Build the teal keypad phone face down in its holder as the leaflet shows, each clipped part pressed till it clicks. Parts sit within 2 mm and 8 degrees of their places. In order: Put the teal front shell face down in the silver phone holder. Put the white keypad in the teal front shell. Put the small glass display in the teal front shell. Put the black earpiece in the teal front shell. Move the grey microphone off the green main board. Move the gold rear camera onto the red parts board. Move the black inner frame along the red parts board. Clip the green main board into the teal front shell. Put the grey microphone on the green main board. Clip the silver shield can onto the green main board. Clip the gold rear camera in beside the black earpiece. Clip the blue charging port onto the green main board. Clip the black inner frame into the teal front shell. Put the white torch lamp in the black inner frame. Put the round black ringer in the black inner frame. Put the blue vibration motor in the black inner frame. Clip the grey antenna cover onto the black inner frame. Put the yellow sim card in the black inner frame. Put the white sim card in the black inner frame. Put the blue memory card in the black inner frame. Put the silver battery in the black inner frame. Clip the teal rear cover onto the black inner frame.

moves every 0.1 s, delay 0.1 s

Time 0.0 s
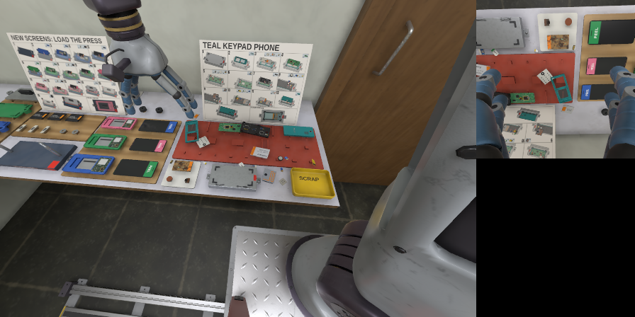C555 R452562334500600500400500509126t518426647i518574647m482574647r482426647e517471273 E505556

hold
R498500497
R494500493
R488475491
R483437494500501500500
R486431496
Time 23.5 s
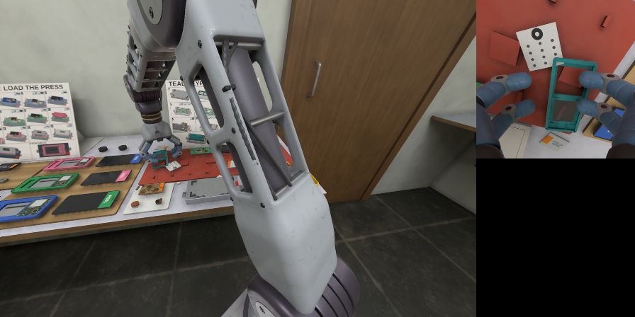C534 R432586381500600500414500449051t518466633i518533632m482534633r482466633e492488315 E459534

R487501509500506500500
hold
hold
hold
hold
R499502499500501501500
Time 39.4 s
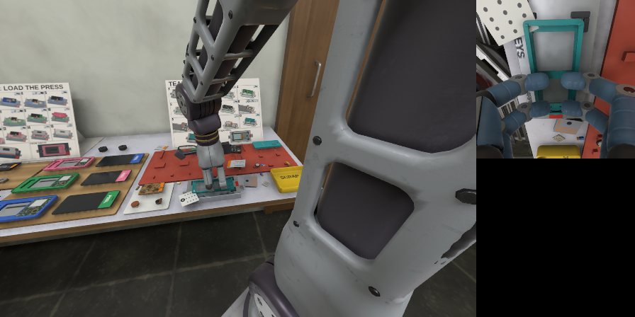C534 R488585343509600501482500598013t518486630i518514630m482514630r482486630e528473276 E459534

Rt500499500i500501500
hold
Rr500499500
R499496499t500496500i500504500m500504500r500496500
R497491498500498501500t500493500i500508500m500507500r500492500
R488490492499494504500t500490501i500510500m500510500r500490500
R478493484497490507500t500489500i500511500m500511500r500489500
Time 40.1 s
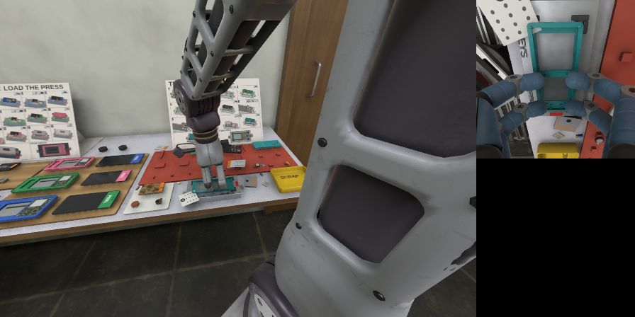C534 R487583343508600502480500598025t518479631i518520631m482520631r482480631e529473275 E459534

R467497475494484511500t500489502i500511502m500511502r500489502
R460499470492479514500t500493501i500508502
R459500471491478514500m500505501r500495501
R464501475491481512500m500502500
R473503481493487509500
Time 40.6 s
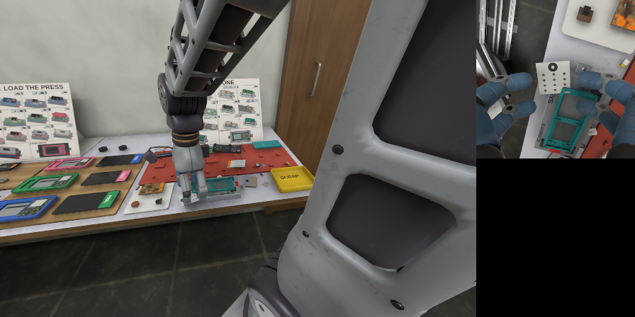C534 R469581330490599490451504587049t518467632i518532632m482533632r482467632e530473274 E459534

R482505487496492506500
R491504493498496503500
hold
hold
hold
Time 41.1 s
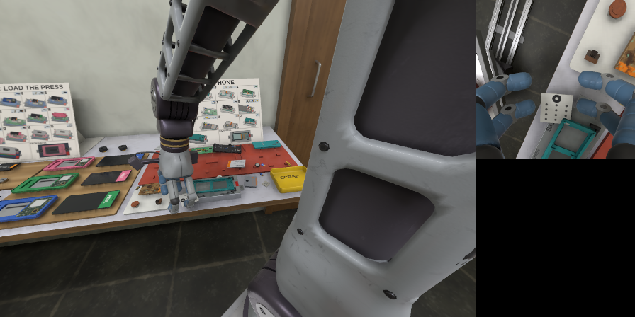C534 R463583325485597484442505581050t518467632i518533633m482533632r482467632e528473276 E459534

R500501500
R500503500501500501500
R500505500502500501500
R500506500503500501500
R500506500503500501500
R500506500
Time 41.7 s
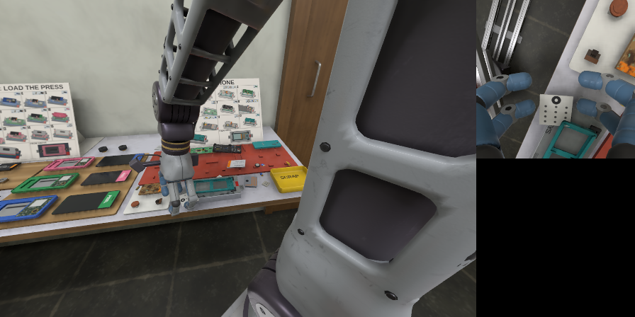C534 R463584325483598486442502582050t518467632i518533633m482533632r482467632e528473276 E459534

R500506500
R500506500i500500499m500500499
R500505500
R500504500501500500500
hold
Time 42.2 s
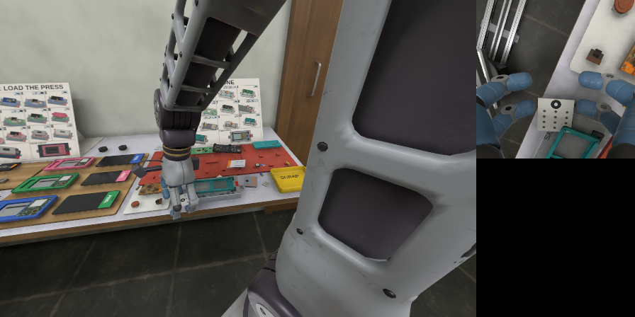C534 R463587325483598487442501581049t518467632i518533632m482533632r482467632e527473277 E459534

R500501500
Rt500501499i500499499m500499499r500501499
Ri500497499m500497499r500503499
Rt500500499i500500499m500499500r500500499
Rt500503499i500497500m500497500r500503499
Rt500506499i500495500m500495500r500506499
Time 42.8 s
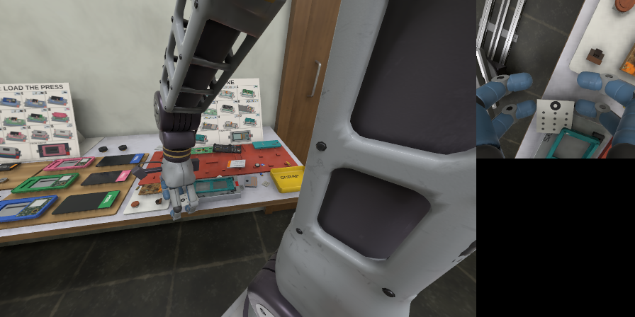C534 R463588325483598488442500582047t518468631i518531631m482531631r482468631e527473277 E459534

Rt500509500m500495500r500504500
Ri500495500m500495500r500505500
Ri500495500m500500499r500500499
Rt500500499i500495499m500494498r500506498
Rt500505496i500488494m500485493r500515493
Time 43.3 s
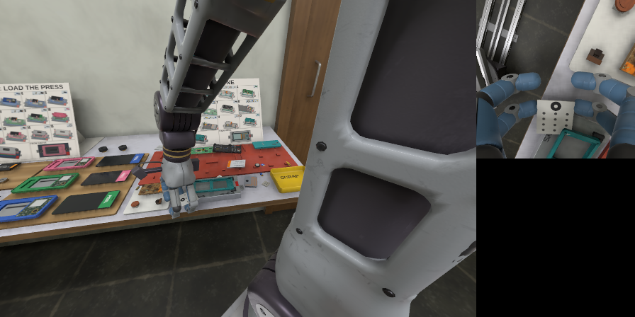C534 R463588325483598488442500582031t518477631i518524631m482528631r482471631e527473277 E459534

Rt500511493i500480488m500476488r500524488
Rt500514493i500479488m500477488r500523488
Rt500495504i500509506m500508506r500492506
Rm500515509r500486509
Rm500515508r500486508
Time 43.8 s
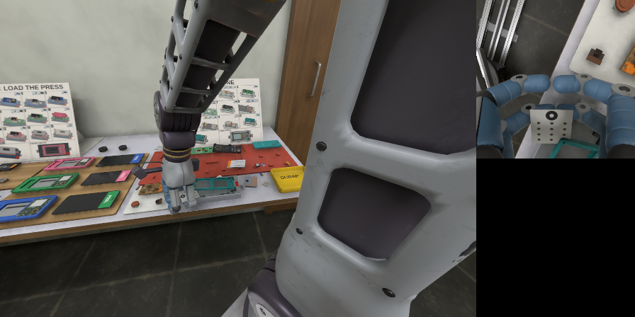C534 R463588325483598488442500582011t518484628i518511626m482512626r482488626e527473277 E459534

hold
hold
R500498500i500501500
R500496500
R500494500
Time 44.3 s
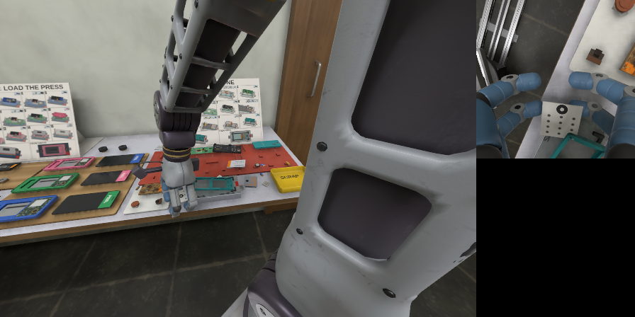C534 R463587325483598488442500582029t518477631i518522631m482522631r482478631e527473277 E459534

R500494500
R500494500
R500494500
hold
hold
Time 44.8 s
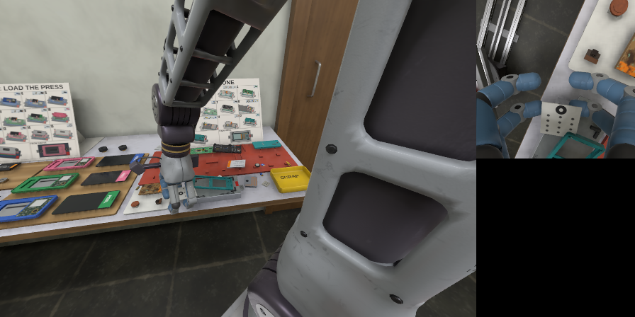C534 R463584325483598488442500582029t518477631i518522631m482522631r482478631e529473275 E459534

hold
R500505499
R500509498
R500512498
R500511498
R501509498
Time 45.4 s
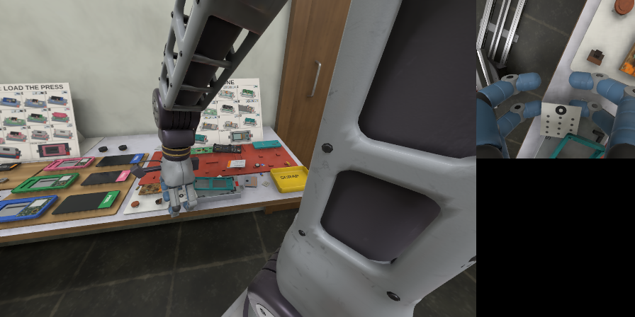C534 R463587324483598488442500582029t518477631i518522631m482523631r482478631e528473276 E459534

R500507499t500499500i500502500m500501500r500498500
R498504501t500496500i500505500m500505500r500495500
R497502502t500492500i500508500m500508500r500492500
R497499503t500490503i500510503m500510503r500490503
R497500503m500508503r500492503
